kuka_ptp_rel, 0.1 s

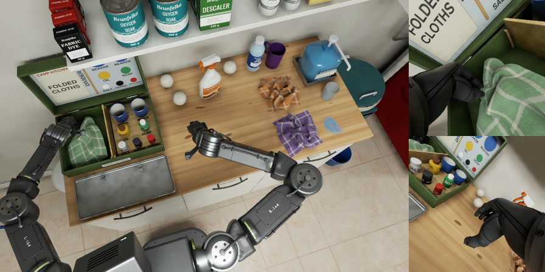R joints 96 74 -96 130 59 -63 55, 474 -246 1082, 4 1 -100, 99 15 4, 53, tips 13 7 105, 18 72 106, 3 72 105, -11 73 102, -24 74 92. L joints 80 31 -97 58 64 -44 42, 705 228 945, 0 0 -100, -100 -1 0, 0, tips 12 -30 105, 18 -43 106, 5 -42 106, -11 -38 102, -23 -40 92. Torso joints 795. Base. Camera 97 -165 2077, 35 -11 -93, -28 -96 1

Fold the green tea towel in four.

R: GRIP(52.8)
L: PTP_REL {A1 0.60, A2 0.43, A3 0.12, A4 1.04, A5 -0.09, A6 -0.77, A7 0.34}
L: GRIP(0.0)
